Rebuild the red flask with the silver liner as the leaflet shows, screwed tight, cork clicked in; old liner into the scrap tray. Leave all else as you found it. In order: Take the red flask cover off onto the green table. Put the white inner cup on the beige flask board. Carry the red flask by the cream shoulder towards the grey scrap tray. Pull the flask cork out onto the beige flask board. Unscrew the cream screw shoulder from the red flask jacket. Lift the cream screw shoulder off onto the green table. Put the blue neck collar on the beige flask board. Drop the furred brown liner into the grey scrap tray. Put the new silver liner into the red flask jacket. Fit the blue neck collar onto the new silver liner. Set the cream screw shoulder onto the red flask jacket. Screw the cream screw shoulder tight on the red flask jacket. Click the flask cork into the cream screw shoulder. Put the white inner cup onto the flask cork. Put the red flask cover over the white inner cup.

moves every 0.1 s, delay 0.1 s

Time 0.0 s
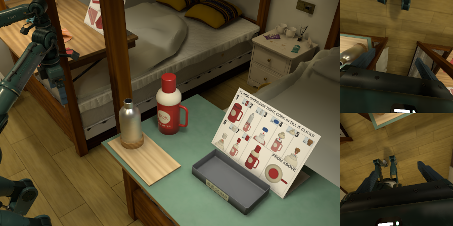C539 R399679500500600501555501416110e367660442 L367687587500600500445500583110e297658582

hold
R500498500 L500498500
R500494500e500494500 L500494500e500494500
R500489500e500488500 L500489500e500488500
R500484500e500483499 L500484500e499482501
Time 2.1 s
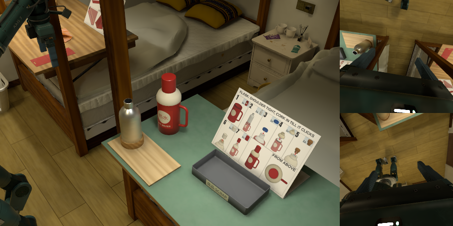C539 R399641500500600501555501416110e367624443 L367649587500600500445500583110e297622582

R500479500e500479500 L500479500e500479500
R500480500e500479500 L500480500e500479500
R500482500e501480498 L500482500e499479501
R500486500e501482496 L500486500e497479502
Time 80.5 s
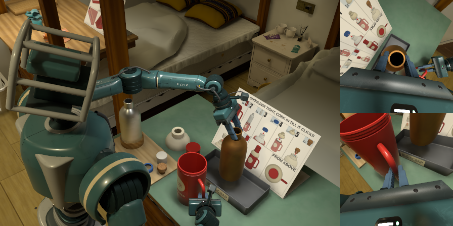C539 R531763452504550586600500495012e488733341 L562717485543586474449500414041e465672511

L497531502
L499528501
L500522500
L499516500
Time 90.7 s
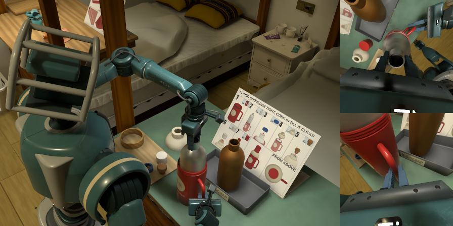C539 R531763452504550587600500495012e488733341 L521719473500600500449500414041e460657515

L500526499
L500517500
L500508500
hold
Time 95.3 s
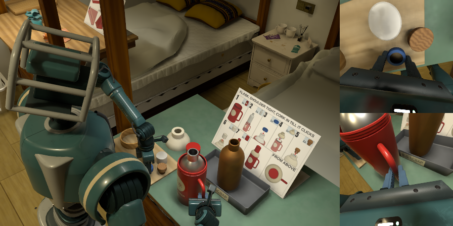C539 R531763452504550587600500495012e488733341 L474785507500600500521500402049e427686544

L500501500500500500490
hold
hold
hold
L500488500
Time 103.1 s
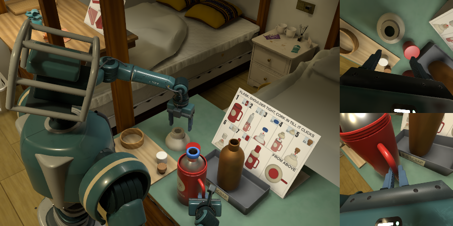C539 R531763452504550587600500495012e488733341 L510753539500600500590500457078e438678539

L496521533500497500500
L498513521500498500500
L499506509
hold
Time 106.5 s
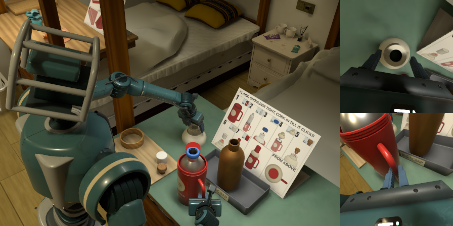C539 R531763452504550587600500495012e488733341 L529771558522593530580500440078e449689529

L502509503500500500460
L501503501500500500460
L500502499500500500460
L500502500500500500490
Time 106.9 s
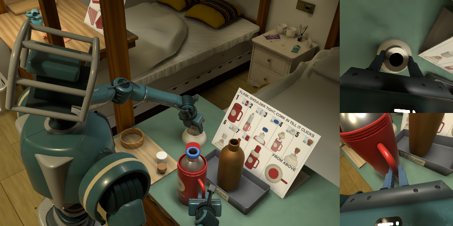C539 R531763452504550587600500495012e488733341 L530774559522593530580500440059e451694525

L500502500500500500490
L500502500500500500490
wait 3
L500488500
L500476500
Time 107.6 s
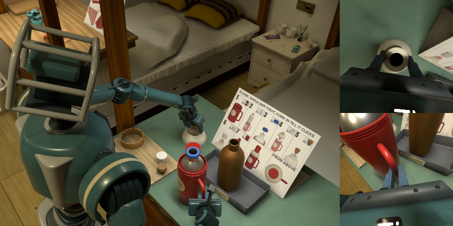C539 R531763452504550587600500495012e488733341 L530774559522593530580500440059e451694524

L500470501
L499475500
L500484500
hold
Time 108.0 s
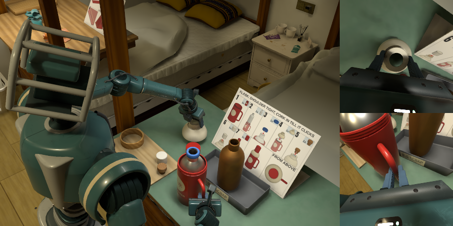C539 R531763452504550587600500495012e488733341 L530764559523593530580500440059e448686530

hold
hold
L500485498
L500469494500499500500
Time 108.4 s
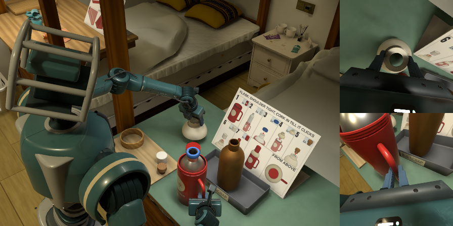C539 R531763452504550587600500495012e488733341 L529762559522593530580500440059e448685530

L499456488
L498453480500499500500
L497452474
L497455469500499500500
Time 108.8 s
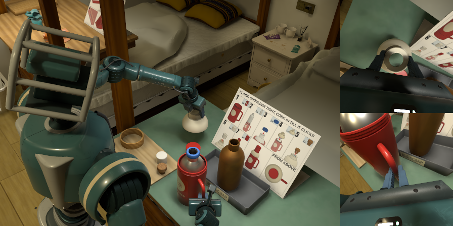C539 R531763452504550587600500495012e488733341 L529744553523592531581500441059e445675534

L496458465
L496460462499499501500
L496462459499498501500e503472493
L496465456
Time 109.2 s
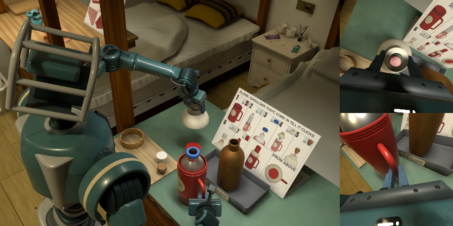C539 R531763452504550587600500495012e488733341 L527726538522593531582500443059e443663535

L496467454500499500500
L495470454500499500500
L495472453500499501500
L495475451500499501500
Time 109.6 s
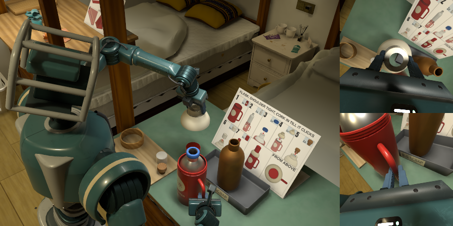C539 R531763452504550587600500495012e488733341 L525712518521592531583500444059e445653531

L495478449
L495481448499499500500
L495486448499498500500
L495491447
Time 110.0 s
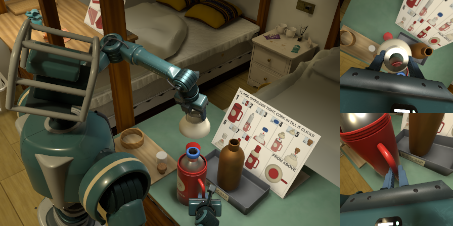C539 R531763452504550587600500495012e488733341 L523703497521593531584499446059e450646523

L494501447500499500500
L495512451500499501500
L497529468
L499542487
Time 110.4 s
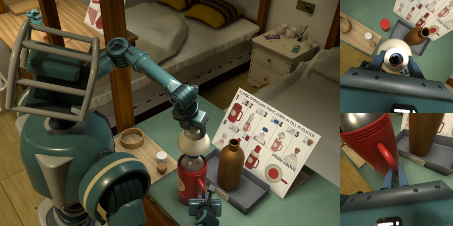C539 R531763452504550587600500495012e488733341 L521705476520593532585500447059e458644512

L500542498
L500532500
L500517500
hold
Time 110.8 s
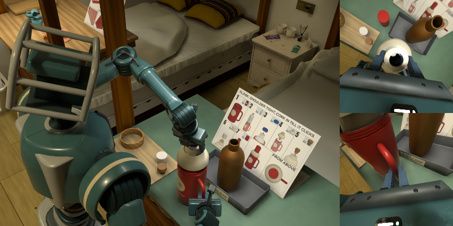C539 R531763452504550587600500495012e488733341 L521721474519593532585500447059e461652510

hold
hold
L499503500
L499506499
L499507499
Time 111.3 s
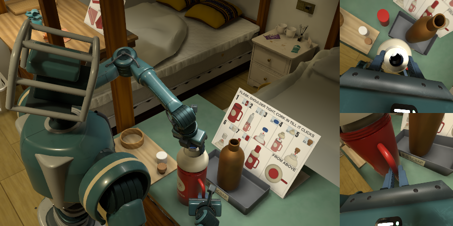C539 R531763452504550587600500495012e488733341 L521722474519593532585500447059e462653510

L500506500
L500504500
L501503500500501499500
L501502499500507499500
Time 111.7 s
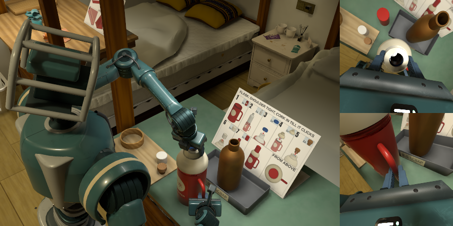C539 R531763452504550587600500495012e488733341 L521724474520593532585500447059e462654510

L501502500500515500500
L501501500500519500500e493497510
L501501499500519500500
L501500500500519500500
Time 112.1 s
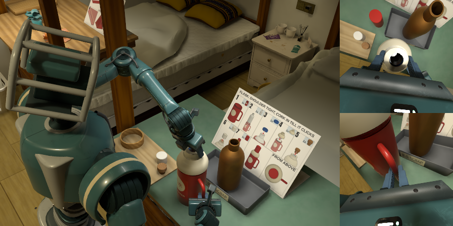C539 R531763452504550587600500495012e488733341 L521725474526593527572500430059e460654513

L501500500500519500500
L501500500500519499500
L501500500500519499500
L501500500500520499500
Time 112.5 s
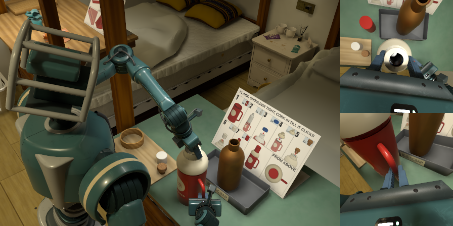C539 R531763452505550587600500495012e488734341 L522726473532593518549500413059e458654517

L501500500500518499500
L501500500500511499500
hold
hold
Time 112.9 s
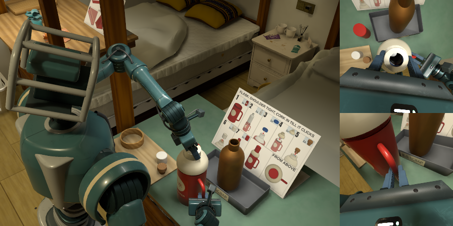C539 R531763452504550587600500495012e488734341 L522726473535593511530500405059e455655521

hold
L500500501500500499513
hold
hold
hold
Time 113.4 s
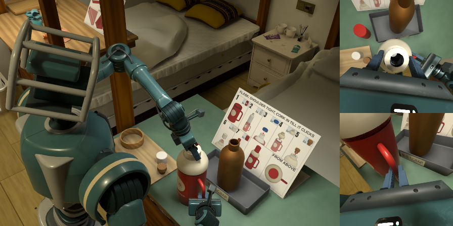C539 R531763452504550587600500495012e488733341 L522726473536593511530500405072e455655521

L500500499500500501500
L499501499498496507500
L497502498495493513500
L497502499494491516500
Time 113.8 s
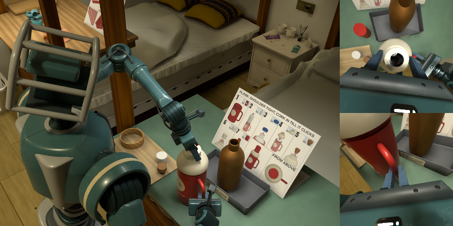C539 R531763452504550587600500495012e488733341 L522726473532594511532500405072e455655521

L497501499493491516500
L498501499493490516500
L498501500493488515500
L499500500494474509500
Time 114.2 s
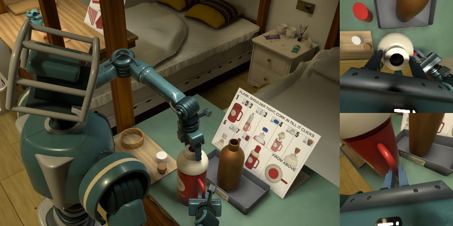C539 R531763452504550587600500495012e488733341 L520726473509600504545500411072e459659517

L500500500497458503500
L500500500500450501500
L500500500500449501500
L500500500500449500500e500490497
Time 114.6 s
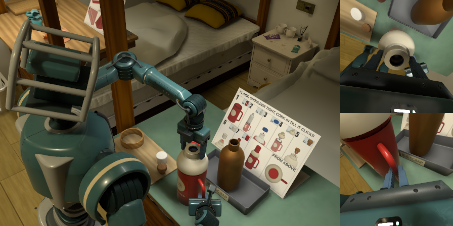C539 R531763452504550587600500495012e488733341 L520726472500600500584500446072e460659516

L500500501500449500500
L500500500500449500500
L500501500499452501500
L500500499499470500500
